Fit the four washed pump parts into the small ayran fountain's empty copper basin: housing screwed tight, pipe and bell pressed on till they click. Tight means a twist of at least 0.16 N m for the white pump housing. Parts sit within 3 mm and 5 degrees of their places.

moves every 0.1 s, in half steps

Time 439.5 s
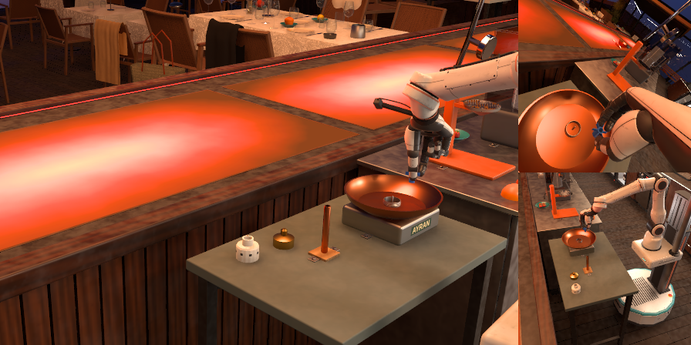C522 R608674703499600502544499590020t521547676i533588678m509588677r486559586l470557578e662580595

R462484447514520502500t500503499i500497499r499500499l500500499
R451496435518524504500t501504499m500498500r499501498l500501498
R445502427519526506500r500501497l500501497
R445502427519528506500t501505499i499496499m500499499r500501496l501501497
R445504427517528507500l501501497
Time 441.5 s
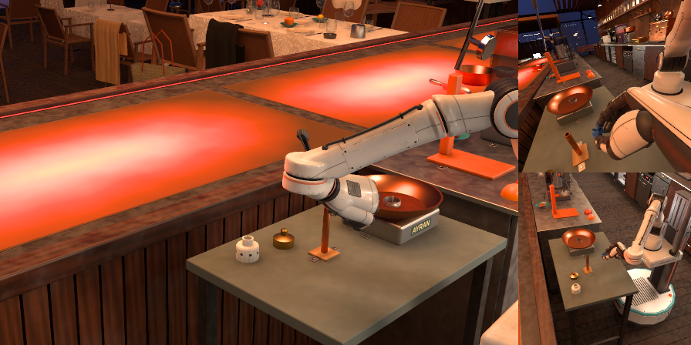C522 R550675633492571570599499512016t521549676i534587678m509585677r485561579l469559572e620595583

R495558494
R502564499
R502564499
R503564501t502507498i499494498
R503564501
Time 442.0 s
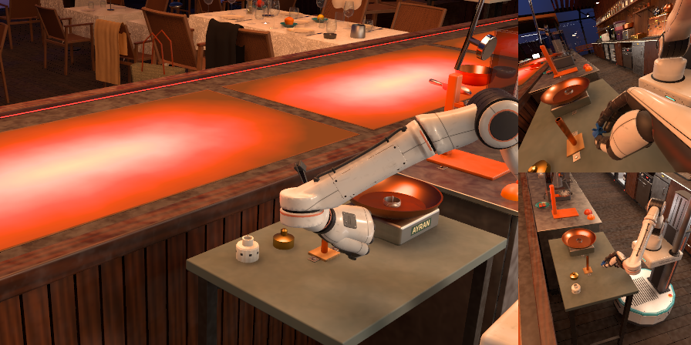C522 R550693633492570571599500511016t521549676i534587678m509585677r485561579l469559572e613600582

R503564501
R502564499
R502562499
R504558500
R504550500
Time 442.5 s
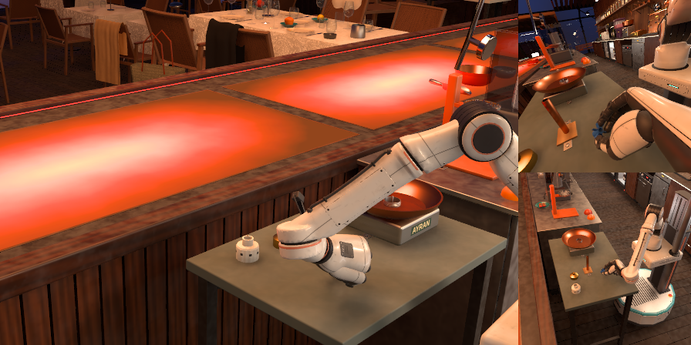C522 R550710633492570571599500512016t521549676i534587678m509585677r485561579l469559572e606607582

R503536501
R502516499
R502500499
hold
hold
Rt501503499i499497499m500499500
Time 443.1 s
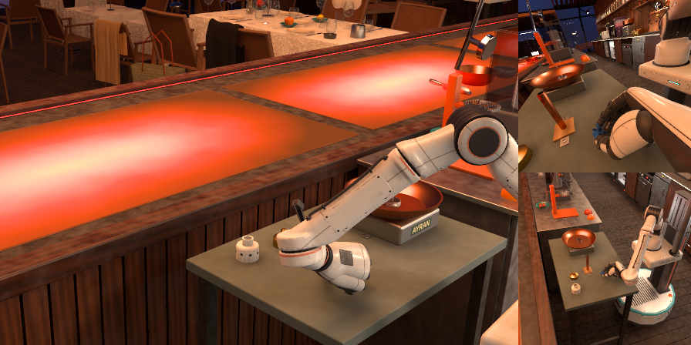C522 R550713633492571570599500512016t521549676i534587678m509585677r485561579l469559572e605609582

Rt500499500i500499500m500499500l500500501
Ri500501500m500501500l500500501
Rt500499500i500502500m500502500l501500500
Rt500498500i500503500m500503500l501500499
Rt500497500i500503500m500504500
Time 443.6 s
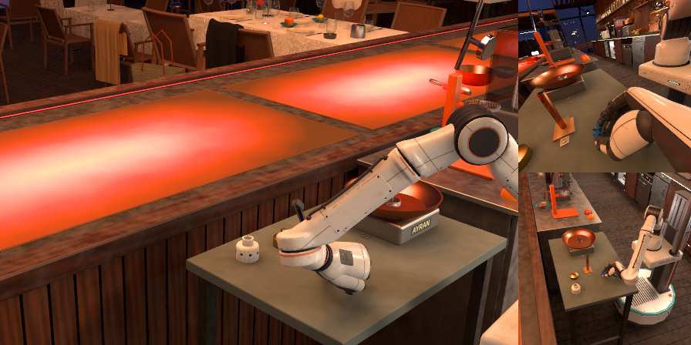C522 R550713633491571570599500512020t521547676i534589678m510586677r485561580l469559572e605609582

Rt500489500i500509500m500511501r500497504l501498503
Rt500485500i500514500m499519501r501496505l501497508
Rt500487500i500511500m499520501r500498509l501498505
Ri500505500m499516501r500499505l500499503
Rm499510501r500500503l500500502
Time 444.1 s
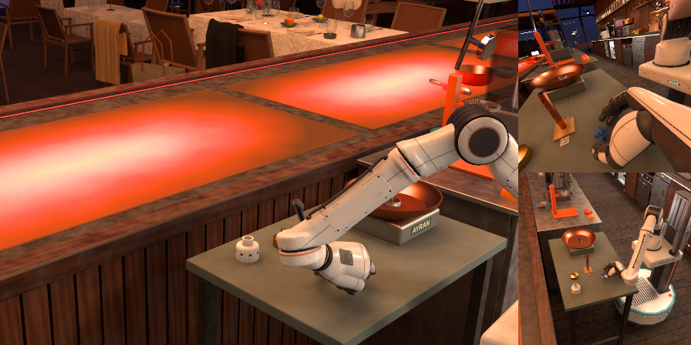C522 R550713633491571570599500512054t521531676i534603678m509608677r486557588l469556578e605609582

Rr500500503
Rm499503501r500500503l501500502
Rm500501501r500500503l501500502
R503492501m500500501r500500503l501500502
R503476501m500499502l501500502
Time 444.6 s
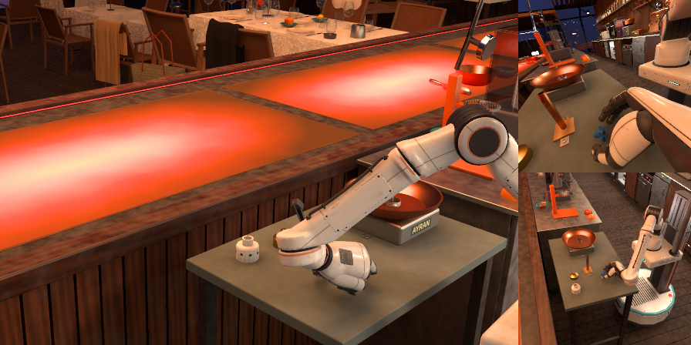C522 R550713633492571570599500512056t521530676i534603678m509611678r486557592l469556582e605608582

R503462501m500495501l500500502
R504456500m500493500l500500502
R503458501
R503462501m500497499
R503472501
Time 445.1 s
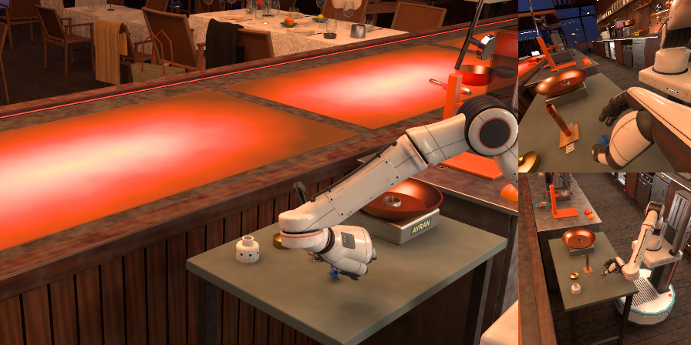C522 R550703633491571570599500512052t521530676i534603678m509604678r486557594l469556584e610604582

R503486501
hold
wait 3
R503498501
hold
hold
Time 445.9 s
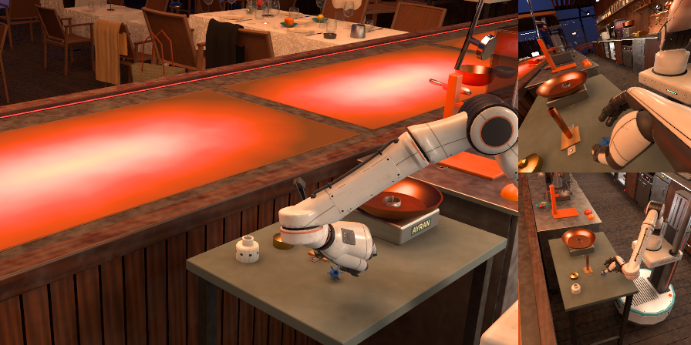C522 R550701633491571570599500512052t521530676i534603678m509603678r486557594l469556584e610603582

R504496503492482484500t501505500i500494500m500495500
R503496505481466467500t501510500i500489500m500489500
R503496505476456461500t500502500i500499500m500499500
R502498508476450461500t500506499i499497499m500498499r500500496l501500497
R502498508475446463500t500502500i500496500m500496500r500500501l501499500
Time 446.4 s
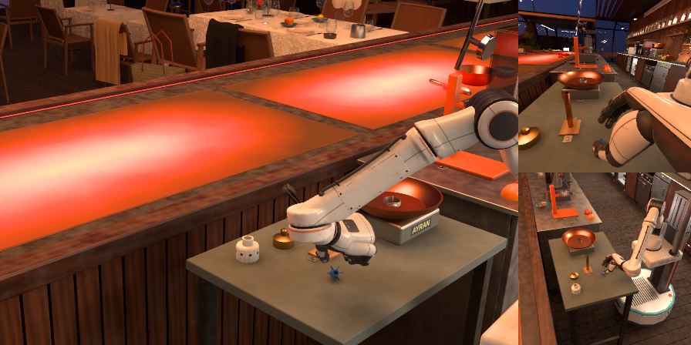C522 R550701634493583555588479544040t521536676i534597678m509598678r486557592l470556584e614600582

R501498506474444466500i500496500m500496500r500500501
R501498506473442469500t500502500i500497500m500497500r500500502l500500502
R502498508473442473500
R502498508472440476500t500501500
R502498508472438481500
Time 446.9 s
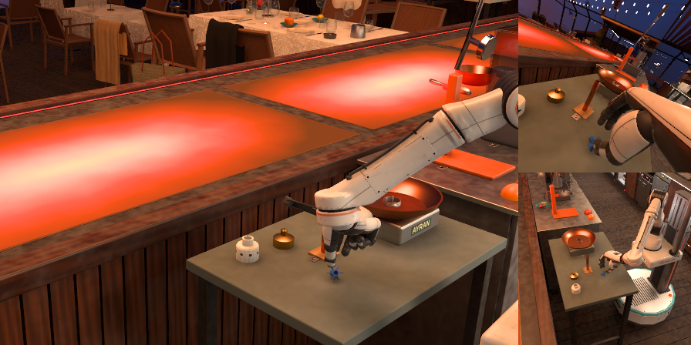C522 R550703634497596527543477587031t522540676i533592678m509592677r486557594l470556585e627590584

R501498506472438485500t500504499i500498499m500498499r500500497l500500498
R501498506471440488500t500499500i500501500m501500500r499500500l501500500
R503498505474446493500t500503500i500499500m500499500r500500499l501500499
R503498505479456497500t500505499i500498500m500498500r500500496l501501496
R502496504487476502500l501500496
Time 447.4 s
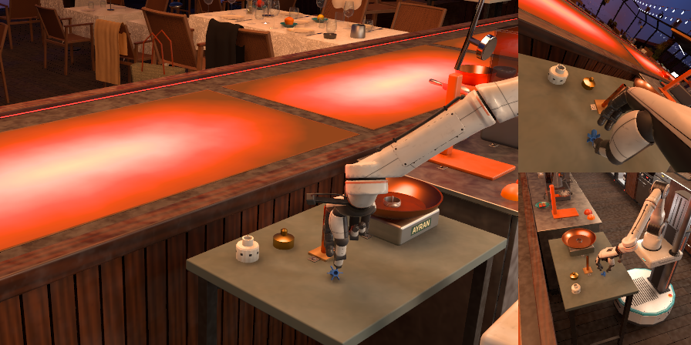C522 R550704634501600502491498600026t522543676i533590677m509591677r486557591l470556582e644584588

Rt499497501i500502501m500501501r500500503l500500502
Rr500500503l500500503
R503498501500500500500r500500503l500500503
R503498501500500500500t500499500m500501500r500500501
hold
R501502502
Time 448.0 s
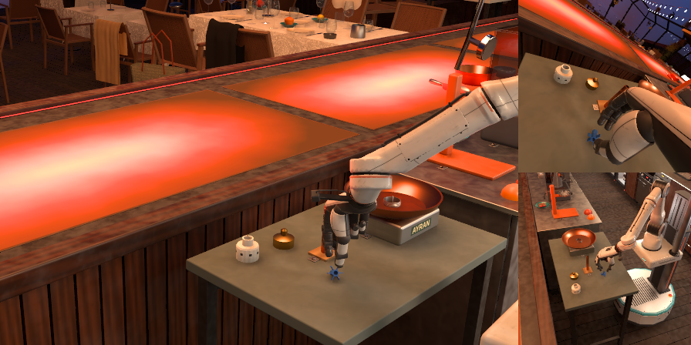C522 R550703634500600500488500599030t521541676i533592678m509592678r486557593l470556584e645583588

R501516502
R501530502500502500500
R503534501
R502528499500502500500
R502516495
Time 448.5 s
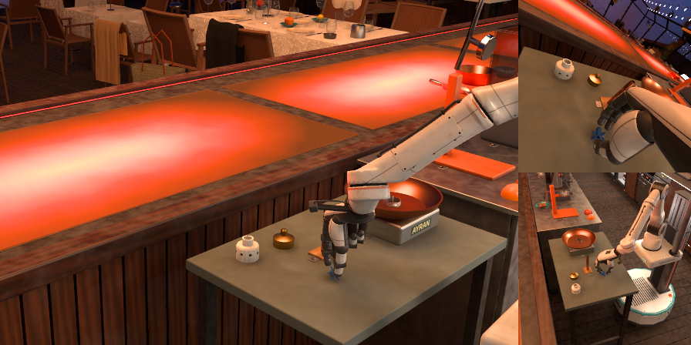C522 R550710634500600500489500599030t521541676i533592678m509592678r486557593l470556584e641585588

R503506487
R504496487
R503490487
R503488487
R503490487
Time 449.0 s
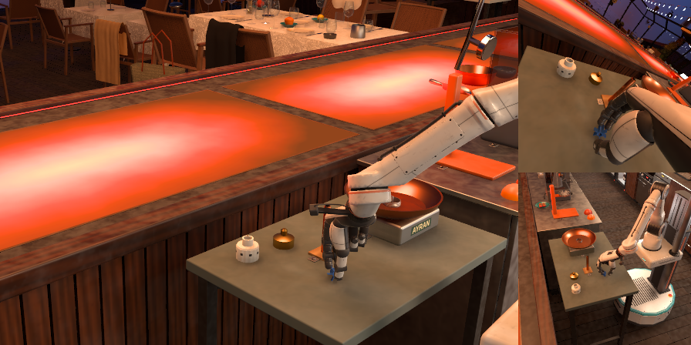C522 R550710631500600500489500599030t521541676i533592678m509592678r486557593l470556584e641584587

R505492488
R504494487
R504494487
R503492487
R503492487
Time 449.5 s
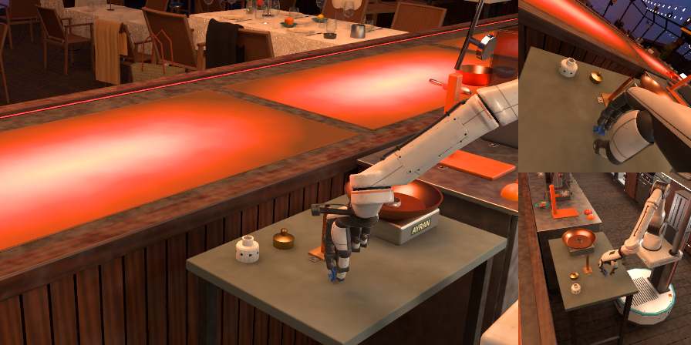C522 R550708628500600500489500599030t521541676i533592678m509592678r486557593l470556584e643584586

R503494485
R503498485
R504498487
R504498487
R504500487
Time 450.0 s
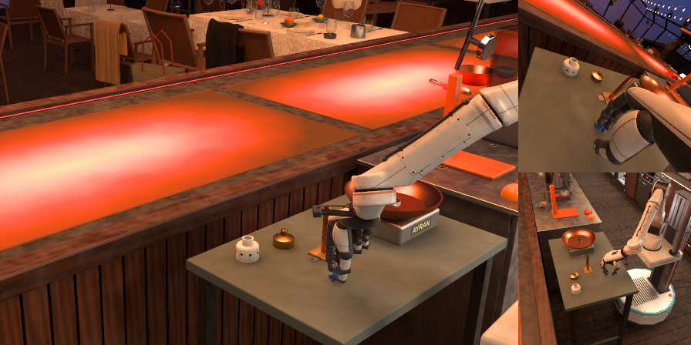C522 R551707623500600500489500599030t521541676i533592678m509592678r486557593l470556584e644583585

R504502487
R504500487
R503486487
R503474492
R502474504
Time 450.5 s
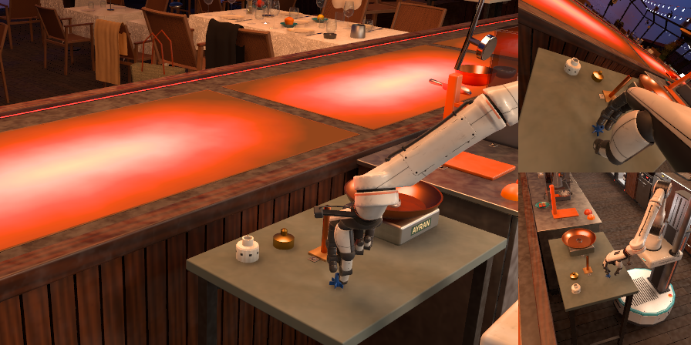C522 R551705620500600500489500599030t521541676i533592678m509592678r486557593l470556584e645583584

R501484515
R500494527
R498502532
R500502522
hold
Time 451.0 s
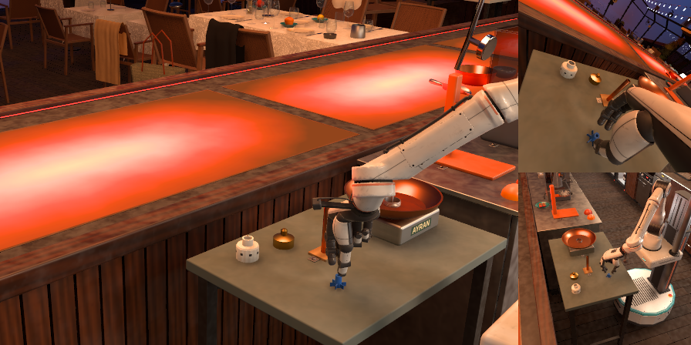C522 R551704626501600500489500599030t521541676i533592678m509592678r486557593l470556584e645583586

hold
hold
R502516499t500502500i500497500m500498500
R503534496t501503499i500497499
R504538498t500502500i500498500m500498500
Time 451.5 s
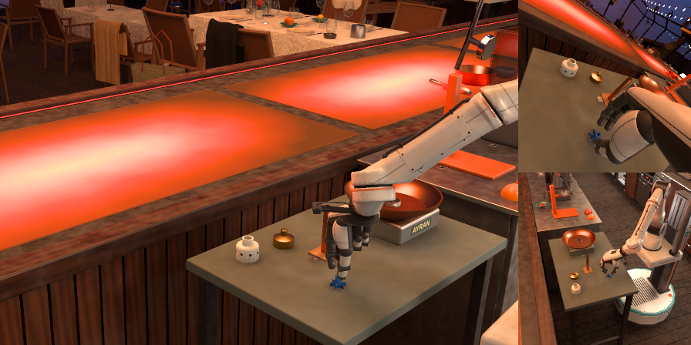C522 R551708625500600500489500599027t521542676i533590678m509591678r486557593l470556584e644583586

R504530498t500502500i500498500
R503516501t500505499i500497499m500498499r500501497l500500497
Rt500499500i500500499m500499500r500500501l500500501
R503498501t500498501i500502500m500501500r500500501
Rm500501500l501500502
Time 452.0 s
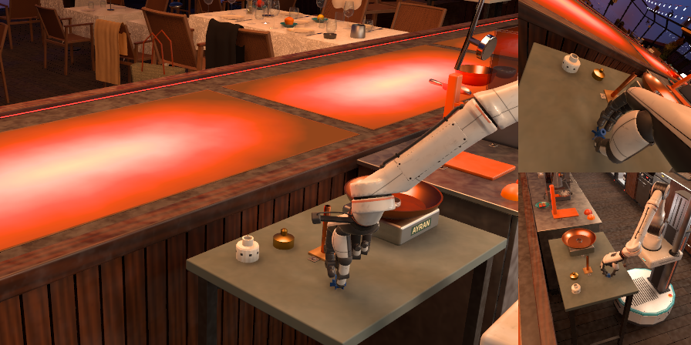C522 R551712625500600500489500599024t521544676i533589677m509589678r486557594l469556585e641584586

Rt500501500i500499500m500497500
Rt500506500i500496500m500496500
Rm500496500
Rt500504500i500496500m500495500
Rt500504500i500496500
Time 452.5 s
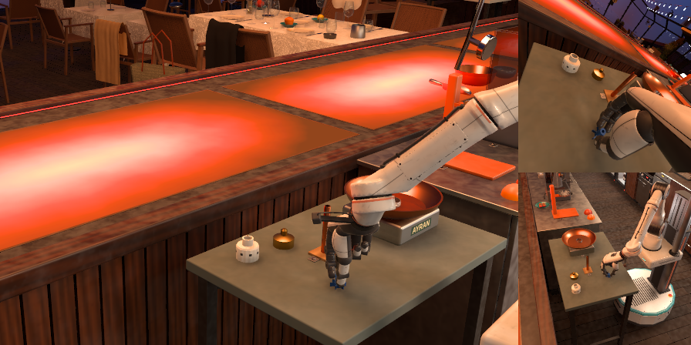C522 R551712625500600500489500599015t521549677i533585678m509585678r486557594l470556585e641584586

Rt500504500i500496500m500495500
Rt500504500i500496500m500495500
Rt500505500i500496500m500495500
Rt499500500i500496500m500501500
Rt500502499i500500499m500499499
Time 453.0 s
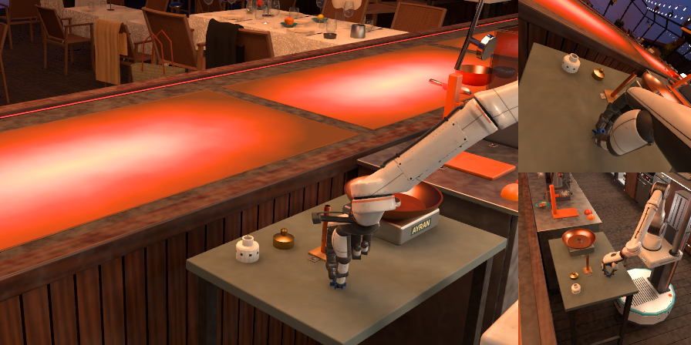C522 R551712625500600500489500599007t522552677i534580678m509580678r486557594l470556585e641584586

Rt500506498i499499499m500497498r500500498l500500498
Rt501507498m500496499r500500496l500500496
R503494501r500500496
R504468503r500500496l501501496
R507440510i500497499r500500496l501501496
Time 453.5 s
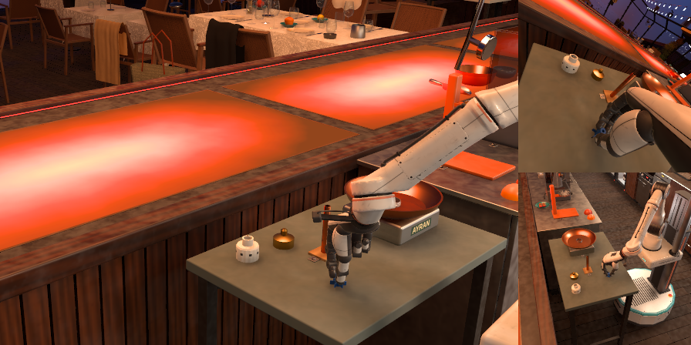C522 R551710625500600500489500599006t522553677i533581678m509579678r486557589l470556580e643584586

R517420529r500501496
R530416550r500501497l500501497
R537420569500498500500t499505499r499501497l500501497
R543432579t499506498r499501498
R547444584500498500500m500496498r499502498
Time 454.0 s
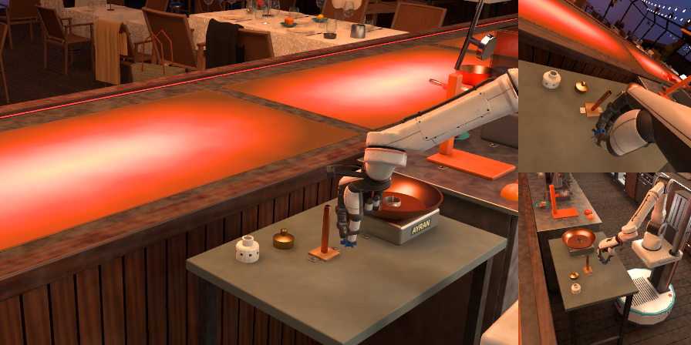C522 R558689640500600500488500599006t522553677i534580678m509579678r486558583l469558575e659580586

R548450586t500507498i499497499r500502498l500501498
R551456591r500502497
R552460593502498499500l500501498
R552466593r500502498
R550470594
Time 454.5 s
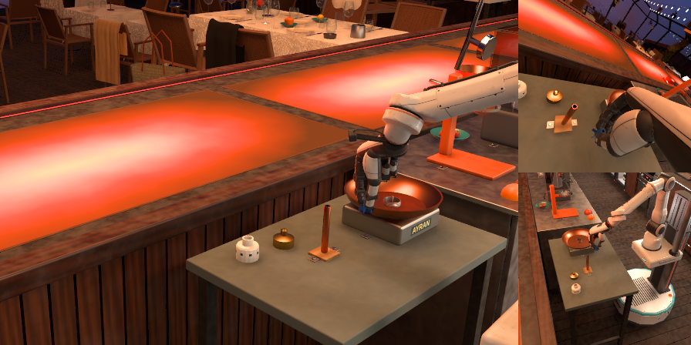C522 R572678664500600498486502599005t522553677i533580678m509579678r486561580l469559573e667579585

R551476595504500500500
R553482594
R554486598503500501500
R552492597
R552502597504498498500
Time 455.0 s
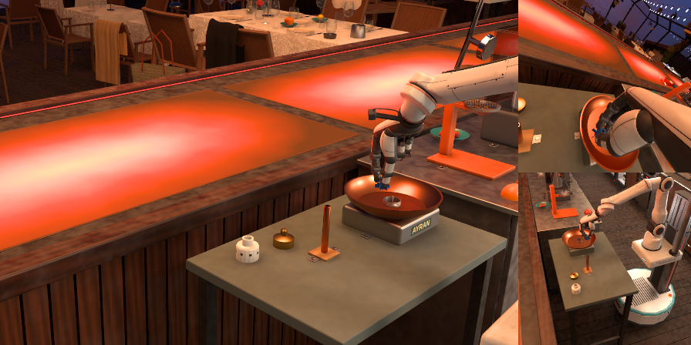C522 R585673690499600498485501599005t522553677i533580678m509579678r486561580l469559573e666579589

R551512595
R549528592
R543544581503500501500
R529554553
R514550527
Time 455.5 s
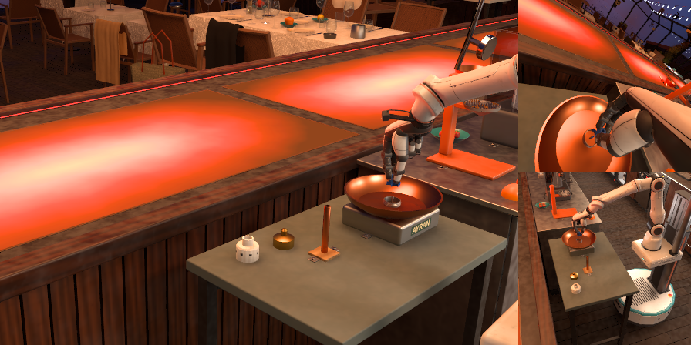C522 R597682712500600498483502599005t522553677i533580678m509579678r486561580l469559573e661581600

R504530507
hold
hold
hold
hold
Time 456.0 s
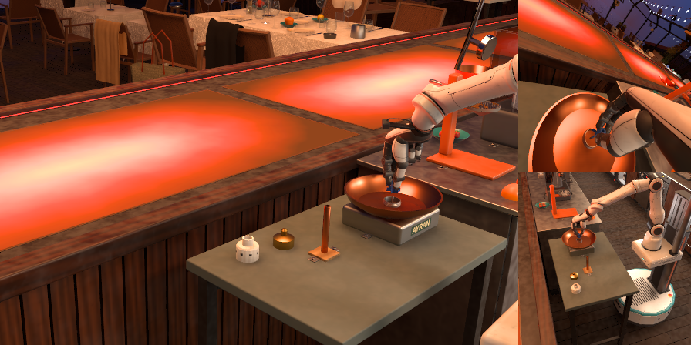C522 R598686713500600500484500599005t522553677i533580678m509579678r486561580l469559573e660582601

hold
R499498498
hold
hold
hold
R501508497505500502500
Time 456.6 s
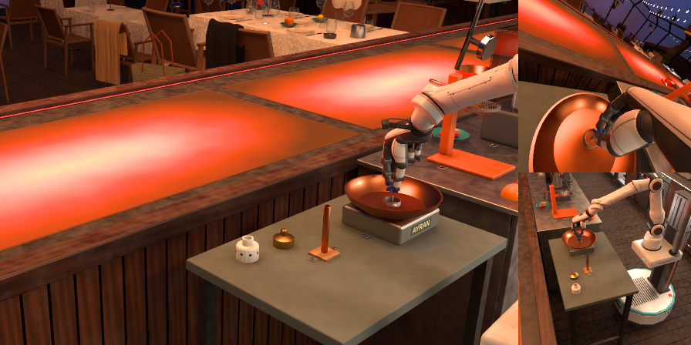C522 R597686713500600500484500599005t522553677i533580678m509579678r486561580l469559573e660582601

R502518495510500502500
R501520493
R500518496
R502520499
R502522499
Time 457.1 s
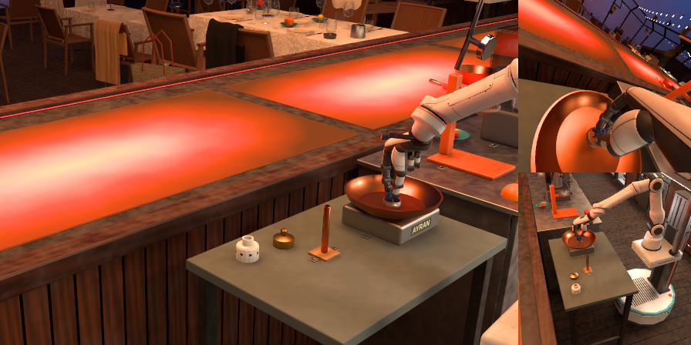C522 R597692713499600504484496599005t522553677i533580678m509579678r486561580l469559573e659582601

R502522499
R502522499
R502514499
hold
R501502497
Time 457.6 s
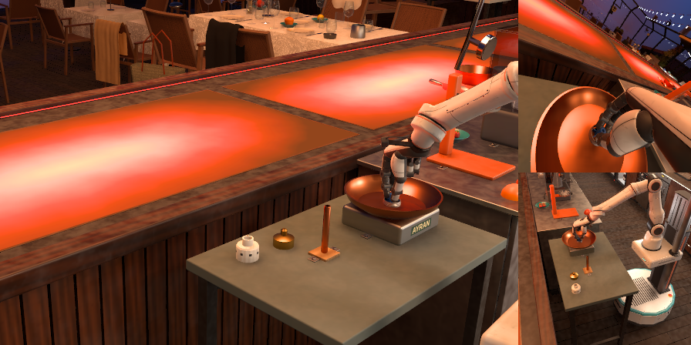C522 R597696713499600504484496599005t522554676i534580678m509579678r486561580l469559573e658582603

hold
Rt500504498i500498499
Rt500501500i500499500m500499500
R501500497t500499500i500501500m500501500
R501498497t500499500i500502500m500501500
R501494497t500497500i500503500m500502500
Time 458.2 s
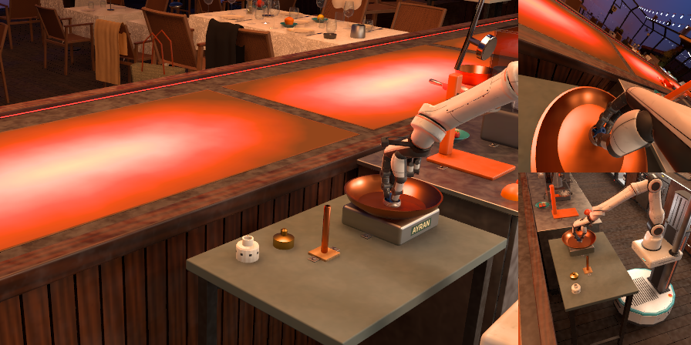C522 R597695713499600504484496599007t522554676i534582678m509581678r486561580l469559573e658582603

R498470496500498500500t500496500i500503500m500502499
R492444493500494500500t500492500i500506500m500507499r500499502l500499502
R465430480500486500500t500488500i500511500m500512499r500500505l500500504
R437434465499478498500t500485500i500515500m500515500r500497508l501497507
R418448454499476498500t500484501i500516501m500516501r500499504l501499504
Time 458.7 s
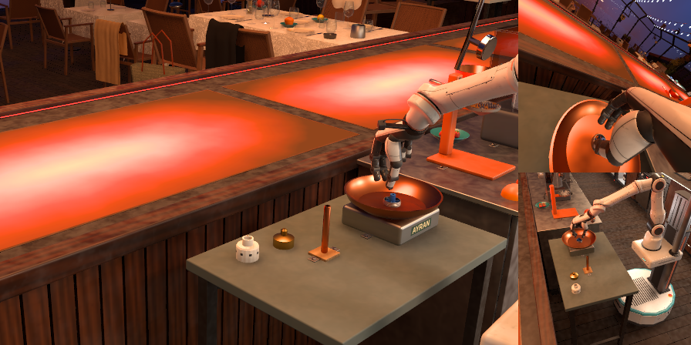C522 R588681707500600504472496596038t522537676i534597678m509597677r486559587l469557578e661581598

R408460451497474499500t500483501i500517501m500516501r500496506l501497505
R404470448497474499500t500486500i500513500m500513500r500497505l501498504
R404476448498474501500i500506500l501498504
R404482448498474501500r500500503l501500502
R403488446498474501500r500501502l500501502
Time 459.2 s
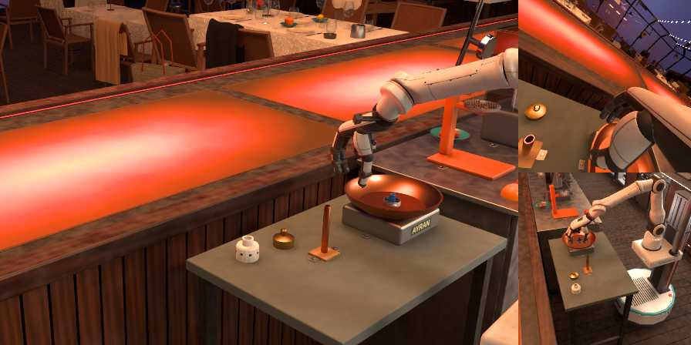C522 R562674694500600503450497587070t522521676i534612678m509612678r486556593l470555584e656581598

R402492444496474502500
R403494446496474502500
R404498448498474501500
R401502447499474503500
R401506447497474504500
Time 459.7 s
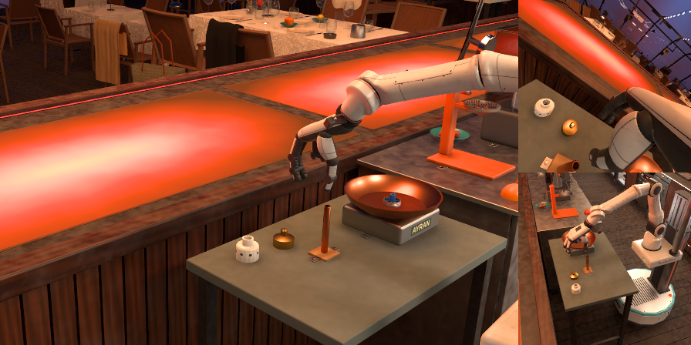C522 R535674679501600502431499572070t522521676i534612678m509612678r486557594l470556585e646585601

R404510448497474504500
R407518449499474503500
R407524449499474503500
R408534451497476504500
R411544453497476504500
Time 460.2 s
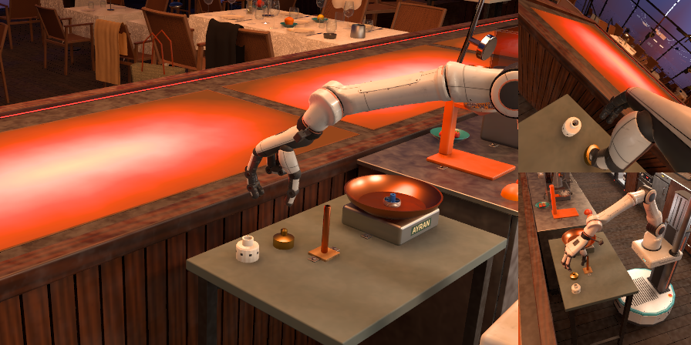C522 R509681665501600501416500554070t522521676i534612678m509612678r486557594l470556585e631592605

R423562458497474504500
R438572466499476503500
R461570480499484503500
R482556491498492505500
R497532499
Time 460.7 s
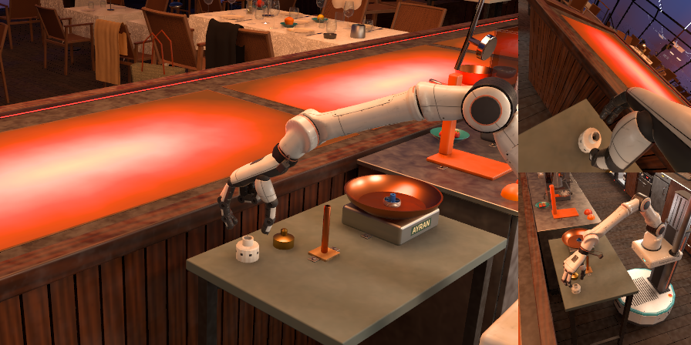C522 R497697659501600500408501540070t522521676i534612678m509612678r486557594l470556585e619601608

R503512501
hold
hold
R503498501500500500500
hold
R503508501t500502500i500498499
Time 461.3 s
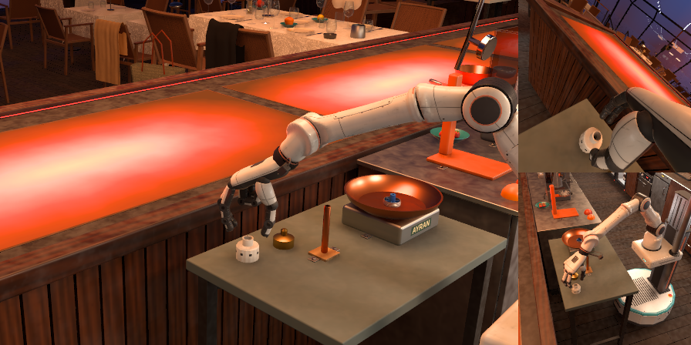C522 R497698659500600500408500540070t522521676i534612678m509612678r486557594l470556585e618601609

R503528501t500506500i500496500m499498500r500500498l501500498
R503544501t500501500i500499500m499500500r499500500l501500500
R503548501t500504500i500498500m500497500r500500499l500500499
R503544501t500499500i500501500m500498500r500500501l500500501
R503538501
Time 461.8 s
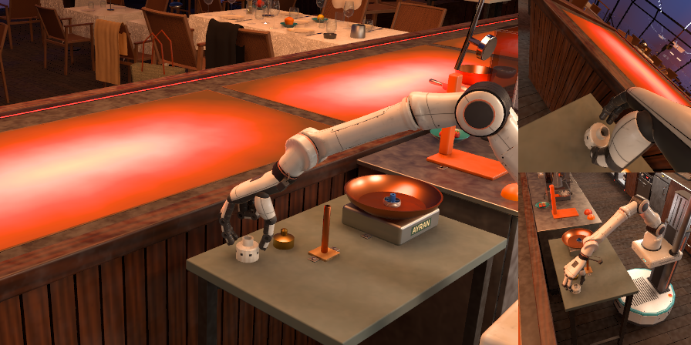C522 R497709659500600500408500540063t522525676i534609678m509610678r486557593l470556584e616604610

R502526499i500501500
R502510499
hold
hold
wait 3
R505496502
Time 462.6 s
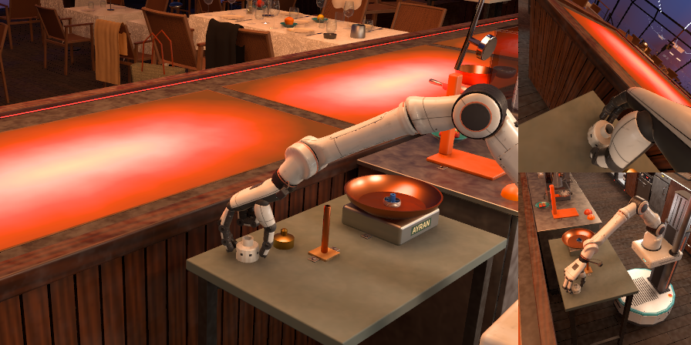C522 R497713659500600500408500540065t522523676i534610678m509609678r486557594l470556585e615605611

hold
hold
hold
Rt500505500i500495500m500495500
hold
Ri500495500m500495500
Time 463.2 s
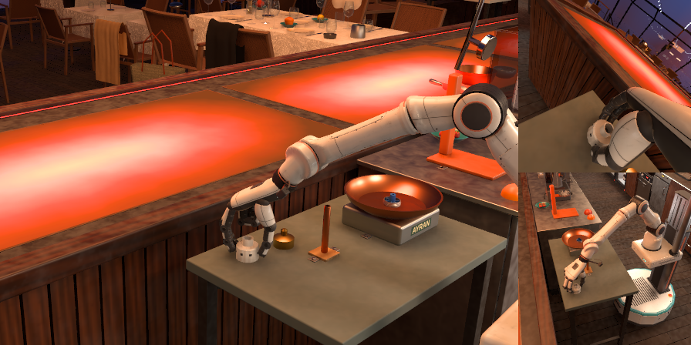C522 R497712659500600500408500540056t522528676i534605678m509605678r486557594l470556585e615605611

Rt500504500i500495500m500495500
Ri500495500m500495500
Rt500499500i500499500m500495500
Rt500504499i500498499m500499499r500500499l500500499
Rt500511498i499496499m500498499r500500496l501500496
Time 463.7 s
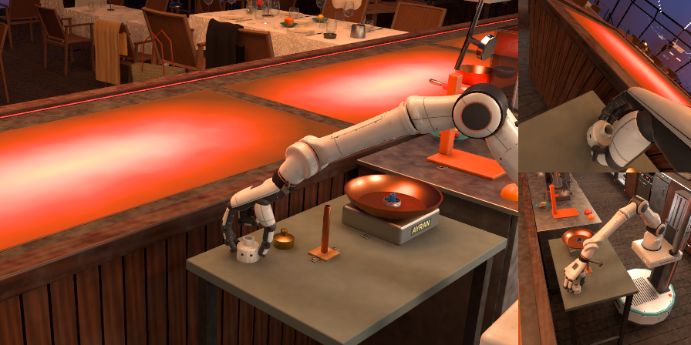C522 R497712659500600500408500540052t522528676i534602678m509601678r486557593l470556584e615605611

Rt501517497i499493499m500496498
Rt501515498m500494498r500500496l501501496
R504482500500498500500i499491499m500493498r500500496l501501496
R508452503500492500500r500500496
R522428511500484500500r500501496l500501497
